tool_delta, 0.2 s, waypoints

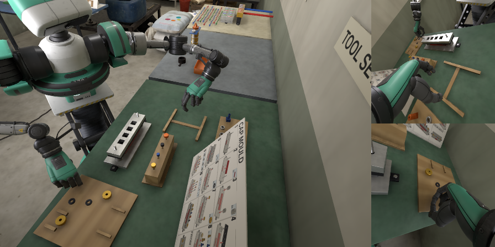R -366 682 382, 1 100 -1, 66 -1 -75, 0, tips 18 40 106, 20 50 108, 6 43 66, -10 40 59, -21 40 53. L 55 567 708, 0 100 1, 80 0 60, 63, tips 15 -8 125, 23 -85 126, 6 -86 126, -10 -40 66, -21 -39 59. Base. Camera 702, 3 70 72, 100 -4 0

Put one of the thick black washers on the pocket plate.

R478526484500500501501t501502498i500498498m500501500r500501500l500501499 L500500500500500500499t500500500i501499500m500500500r500500499l500500500 B500500500
